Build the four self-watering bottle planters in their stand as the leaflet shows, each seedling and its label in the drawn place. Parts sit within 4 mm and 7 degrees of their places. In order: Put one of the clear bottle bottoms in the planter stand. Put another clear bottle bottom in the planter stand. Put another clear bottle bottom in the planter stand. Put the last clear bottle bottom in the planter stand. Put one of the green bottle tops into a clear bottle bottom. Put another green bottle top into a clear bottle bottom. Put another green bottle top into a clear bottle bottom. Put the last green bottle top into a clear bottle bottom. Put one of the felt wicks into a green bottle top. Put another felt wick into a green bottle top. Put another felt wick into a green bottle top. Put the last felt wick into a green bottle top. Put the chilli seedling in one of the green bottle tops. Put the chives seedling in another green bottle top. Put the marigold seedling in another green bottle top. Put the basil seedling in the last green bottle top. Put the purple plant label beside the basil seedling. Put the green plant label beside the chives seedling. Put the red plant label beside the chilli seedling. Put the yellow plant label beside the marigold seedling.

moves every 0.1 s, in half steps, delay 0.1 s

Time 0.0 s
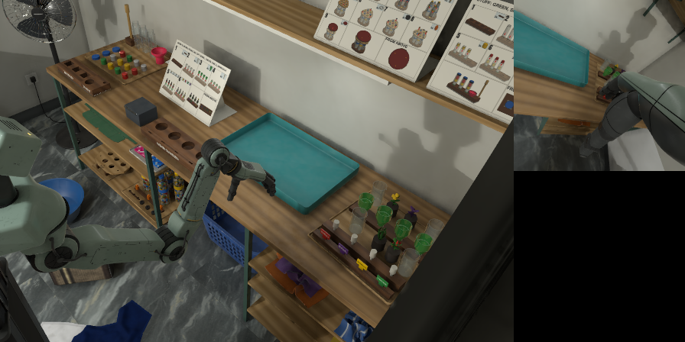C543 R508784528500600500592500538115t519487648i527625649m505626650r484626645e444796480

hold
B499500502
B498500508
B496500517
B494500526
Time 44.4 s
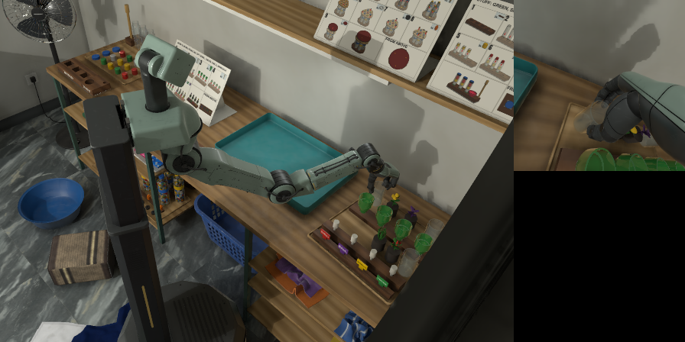C543 R641828582501600500590499543051t519520649i531590650m508591650r487549577e535791542

Rr500500497
Rm499492499r500500497
Rr500500497
Rr500501497
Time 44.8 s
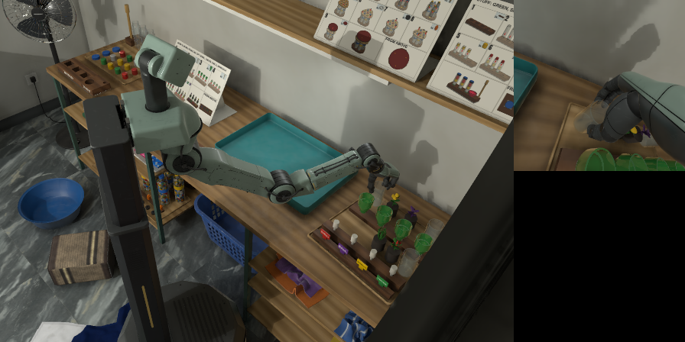C543 R641828582501600500590499543051t520521648i531590649m508591650r487549573e535791542

R500496500
R499480501r500501497
R494460503
R485452511500498500500
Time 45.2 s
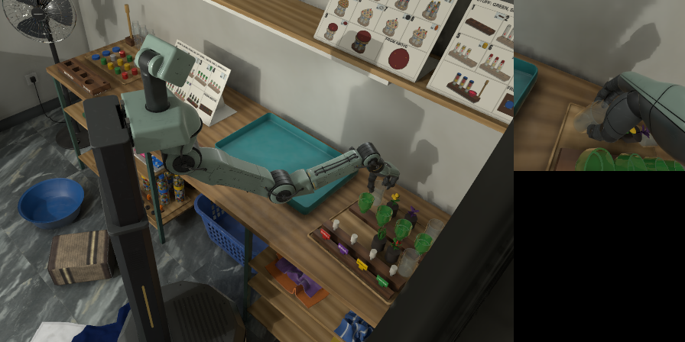C543 R641825582501600500590499543051t520520648i531590649m508591650r487550569e535790542

R475456517500496500500r500502498
R481476512
hold
R500500500
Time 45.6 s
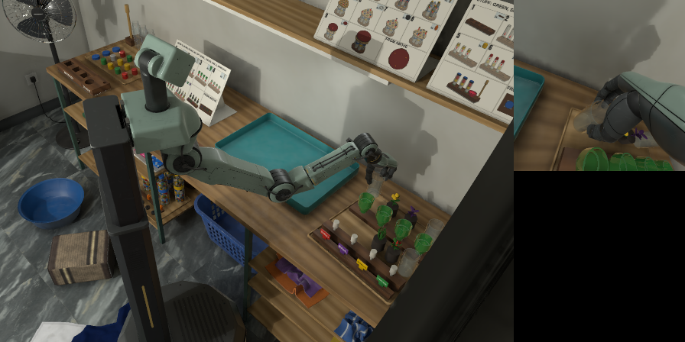C543 R637817585501600500590499544050t520520648i531590649m508591650r487552567e534791543

hold
R497496503
R477486513500496503500
R454474526499492501500
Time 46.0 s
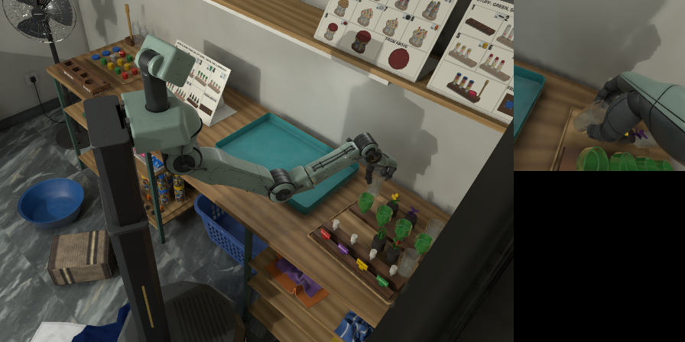C543 R636817585501600500589499545050t520520648i531590649m508591650r487552567e534791544

R432468538500490500500
R415470546500488500500
R407478550500486500500
R406488551499484501500
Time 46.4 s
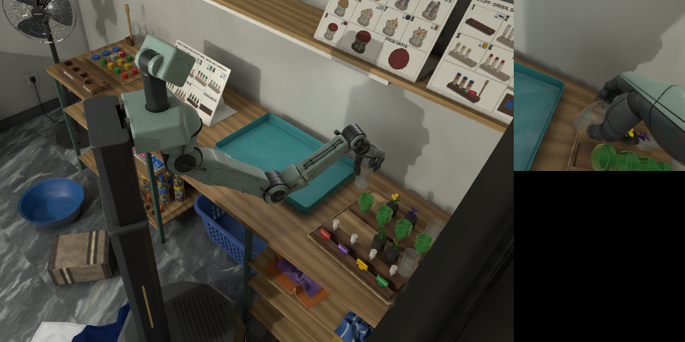C543 R620810594502600500585499552050t520520648i531590649m508591650r487552567e526799548

R407494553500484503500
R407496553500484503500
R404500553498484504500
R403500551500486503500t499513499i499494500m500493498
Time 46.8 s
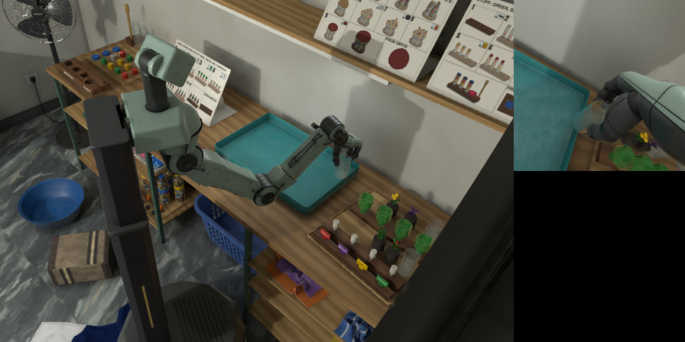C543 R599809605502600500578499562050t520520648i531590649m508591650r487552567e517806552

R405500550499486501500
R405502550499484501500
R403504551500484503500
R403504551500484503500
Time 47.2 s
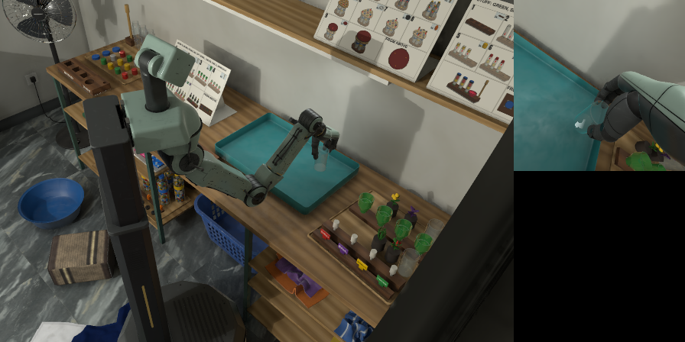C543 R578809616502600500571499571051t518520649i531589650m508590650r487552567e506811557

R403502548500484503500
R403502548500486503500
R403502548499486501500t502513498
R403502548500484500500
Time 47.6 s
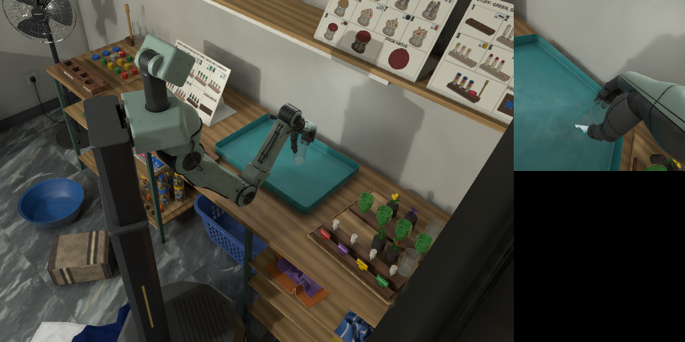C543 R556809627501600499563500578051t518520649i531589650m508590650r487552567e497815561

R402504547501484501500
R403502546500486503500
R405502544499486501500
R402502544500484500500
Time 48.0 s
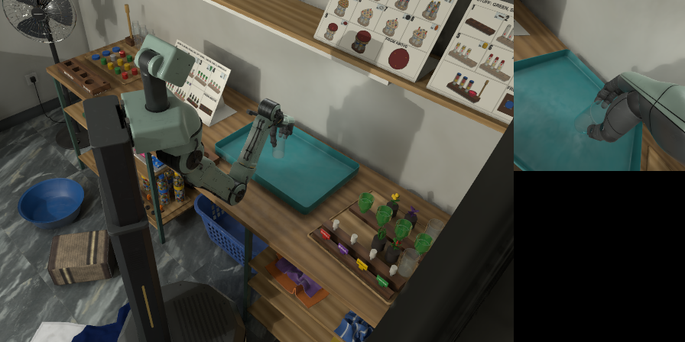C543 R534810637501600499553500585051t519520649i531589650m508590650r487552567e487818565

R401502543501484501500
R402502541500486503500
R402502541499486501500
R401502540500484500500
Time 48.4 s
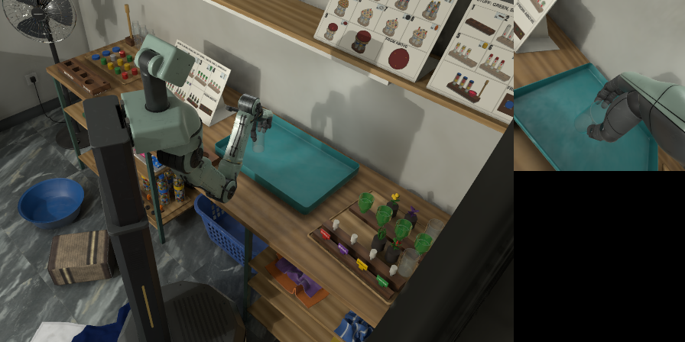C543 R512810647502600499543500590051t519520649i531589650m508590650r487552567e477819568

R400500536501484501500
R400500533501486501500
R400498530500486500500
R397498527499486501500
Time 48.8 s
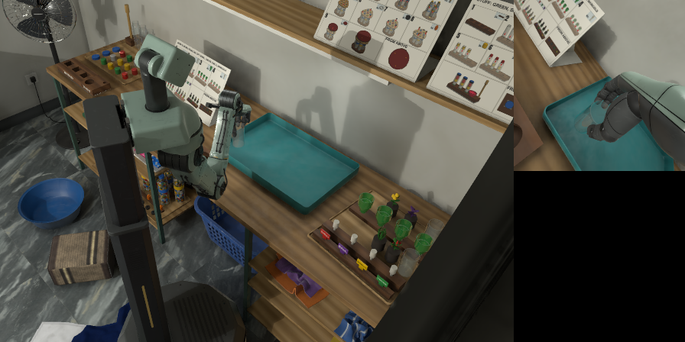C543 R492811653502600499534500594051t519520649i531589650m508590650r487552567e470819571

R394498524500486503500
R396498520501484501500
R396500514501484501500
R395504507501486501500
